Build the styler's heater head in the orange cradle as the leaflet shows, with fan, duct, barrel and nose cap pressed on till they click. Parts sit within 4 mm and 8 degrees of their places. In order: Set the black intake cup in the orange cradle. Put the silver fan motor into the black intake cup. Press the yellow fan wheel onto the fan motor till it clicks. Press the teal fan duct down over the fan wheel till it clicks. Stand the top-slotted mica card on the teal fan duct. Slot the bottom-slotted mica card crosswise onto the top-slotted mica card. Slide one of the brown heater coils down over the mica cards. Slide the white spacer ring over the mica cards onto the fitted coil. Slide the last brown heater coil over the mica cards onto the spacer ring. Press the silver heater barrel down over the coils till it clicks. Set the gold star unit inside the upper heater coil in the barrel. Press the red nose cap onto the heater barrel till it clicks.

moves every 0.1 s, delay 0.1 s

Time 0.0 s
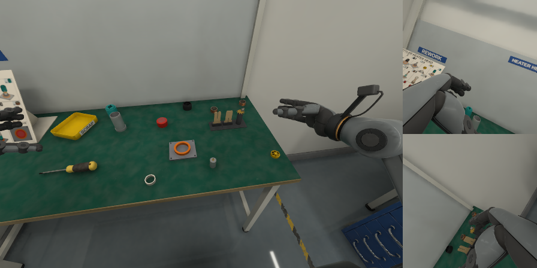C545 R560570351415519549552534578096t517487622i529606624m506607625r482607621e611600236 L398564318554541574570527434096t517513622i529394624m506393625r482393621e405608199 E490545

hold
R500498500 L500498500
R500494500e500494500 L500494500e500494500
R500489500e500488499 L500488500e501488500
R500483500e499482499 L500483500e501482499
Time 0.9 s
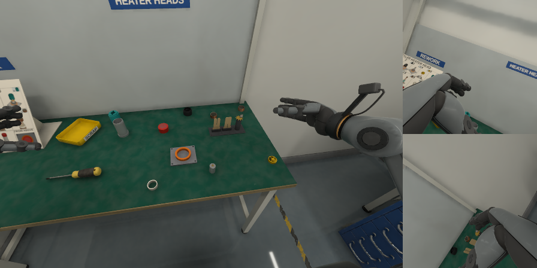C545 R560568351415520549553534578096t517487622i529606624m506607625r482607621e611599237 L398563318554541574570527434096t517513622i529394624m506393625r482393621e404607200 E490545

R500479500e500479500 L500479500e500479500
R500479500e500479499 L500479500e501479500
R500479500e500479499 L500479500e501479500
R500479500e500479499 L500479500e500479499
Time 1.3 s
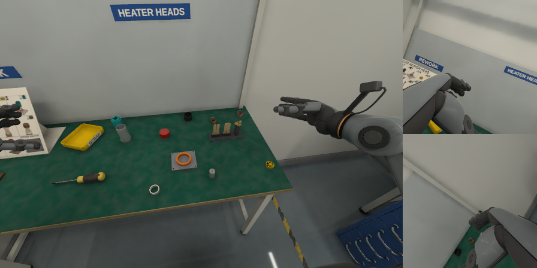C545 R560568351415519549553534578096t517487622i529606624m506607625r482607621e611599237 L398563318554541574570527434096t517513622i529394624m506393625r482393621e404607200 E490545

R500479500e500479500 L500479500e500479500
R500479500e500479500 L500479500e500479500
R500479500e500479500 L500479500e500479500
R500480500e500480499 L500480500e501480499
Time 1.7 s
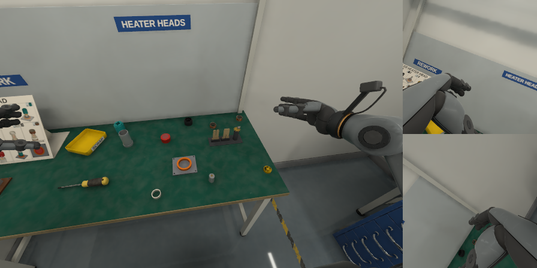C545 R560568351415519549553534578096t517487622i529606624m506607625r482607621e612599237 L398563318554541574570527434096t517513622i529394624m506393625r482393621e404607200 E490545

R500479500e500480500 L500479500e500479500
R500479500e500480500 L500479500e500479500
R500479500e500479500 L500479500e500479500
R500480500e500479499 L500480500e501480499
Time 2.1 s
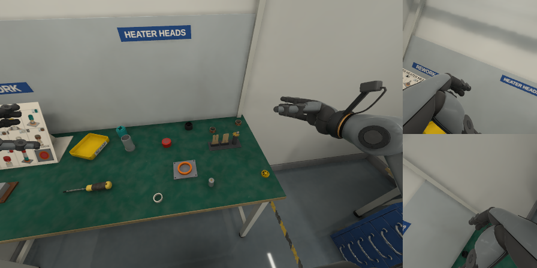C545 R560568351415519549553534578096t517487622i529606624m506607625r482607621e612599237 L398563318554541574570527434096t517513622i529394624m506393625r482393621e404607200 E490545

R500481499e499480498 L500481499e502480499
R500485499e498482497 L500485499e505482498
R500490500e498487497 L500490500e504487498
hold
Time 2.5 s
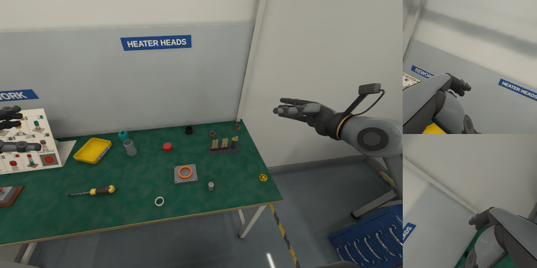C545 R560570351415519549552534578096t517487622i529606624m506607625r482607621e611600236 L398564318554541574570527434096t517513622i529394624m506393625r482393621e405608199 E490545

hold
hold
hold
hold
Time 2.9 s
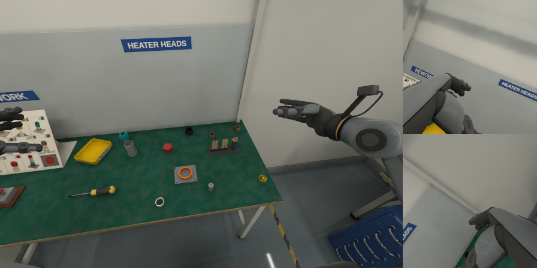C545 R560570351415519549552534578096t517487622i529606624m506607625r482607621e611600236 L398564318554541574570527434096t517513622i529394624m506393625r482393621e405608199 E490545

hold
Lm500507500r500502500
Lm500533495r502520501
Lm500555474r504551488
Li500501500m500551458r505562459
Lm500529461r503544450
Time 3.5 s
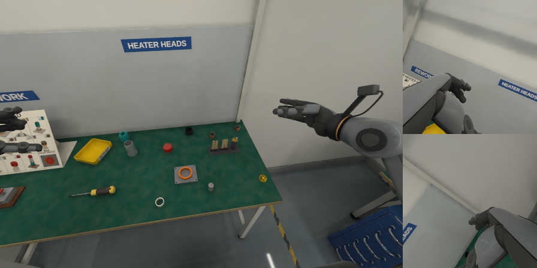C545 R560570351415519549552534578096t517487622i529606624m506607625r482607621e611600236 L398564318554541574570527434080t517513622i529394624m506439610r485431617e405608199 E490545

hold
Lm500503492r500502485
Lm500501494r500501494
Lm500500496r500499495 B501500500
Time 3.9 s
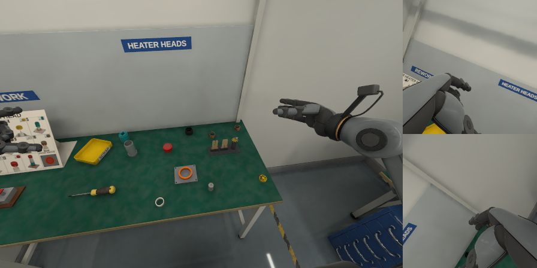C545 R560570351415519549552534578096t517487622i529606624m506607625r482607621e611600236 L398564318554541574570527434071t517513622i529395624m506457579r487461571e405608199 E490545

B510500500
B525500501
B539500501
B545500502
